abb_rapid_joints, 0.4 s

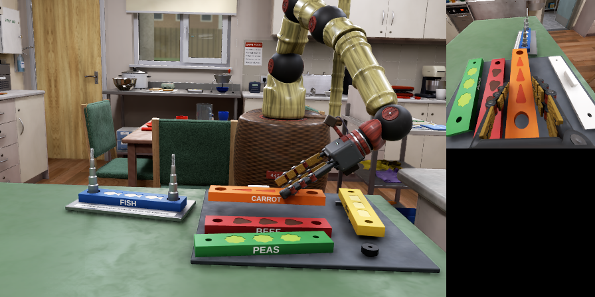R joints -27 24 76 31 127 -78 133, 649 80 87, 15 -80 -58, -98 -17 -1, 55. Torso joints 257. Base. Camera 1574 144 363, -95 -23 -20, -24 97 3
MoveAbsJ [-27.5,24.3,75.8,30.7,127.5,-78.3,133.4], vmax, fine, tool0;
g_MoveTo 55.0;
Set_torso [256.9];
Set_base [0.0,0.0,0.0];

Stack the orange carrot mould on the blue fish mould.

MoveAbsJ [-24.6,12.5,77.1,34.7,127.1,-81.4,127.3], vmax, fine, tool0;
g_MoveTo 44.1;
Set_torso [258.0];
Set_base [0.0,0.1,0.0];
